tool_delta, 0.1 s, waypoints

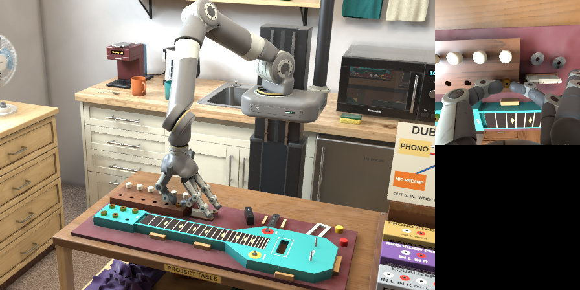R -104 762 1489, 0 100 0, 91 0 -42, 11, tips 0 -20 157, 30 121 160, 0 15 160, -30 120 161. Base. Camera 809, 1 35 94, 100 -2 0

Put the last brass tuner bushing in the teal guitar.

R500500500500500501489t500504499i500495505m500497498r500495503 B500500500
